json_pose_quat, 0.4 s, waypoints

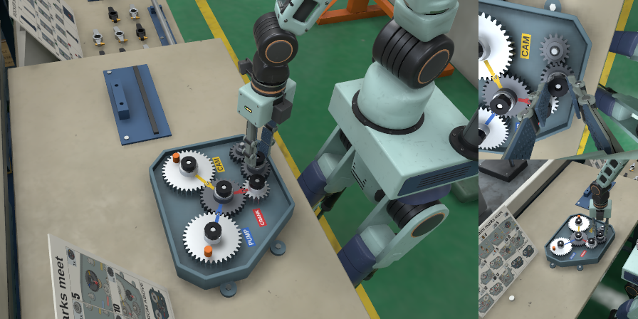R 298 -32 101, 0 -1 -100, -91 -42 0, 31. Base. Camera 605 551 828, -27 -60 -75, -94 34 7
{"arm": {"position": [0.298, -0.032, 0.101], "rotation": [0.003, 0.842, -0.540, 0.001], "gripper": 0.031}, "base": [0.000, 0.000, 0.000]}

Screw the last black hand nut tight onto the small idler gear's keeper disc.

{"arm": {"position": [0.299, -0.031, 0.101], "rotation": [0.000, 0.841, -0.540, 0.001], "gripper": 0.046}}
